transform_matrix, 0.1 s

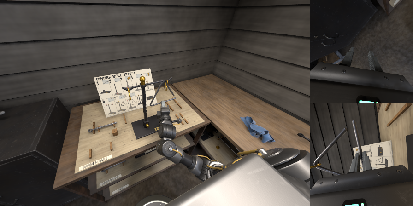R 575 -279 948, 93 -35 4, 4 -3 -100, 9. L 290 499 726, 35 29 -89, -77 -45 -45, 42. Base. Head -23 41. Camera 128 -32 1396, 69 -29 -66, -39 -92 0
right matrix: -0.353 0.036 0.935 0.575 -0.935 -0.032 -0.352 -0.279 0.017 -0.999 0.045 0.948; gripper: 0.009
left matrix: 0.527 -0.773 0.354 0.290 -0.848 -0.448 0.285 0.499 -0.062 -0.450 -0.891 0.726; gripper: 0.042
base: 0.000 0.000 0.000
head: -0.399 0.719

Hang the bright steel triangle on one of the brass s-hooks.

right matrix: -0.349 0.047 0.936 0.565 -0.937 -0.030 -0.348 -0.280 0.012 -0.998 0.054 0.944; gripper: 0.000
left matrix: 0.527 -0.772 0.354 0.290 -0.847 -0.447 0.286 0.499 -0.062 -0.451 -0.890 0.726
head: -0.398 0.719
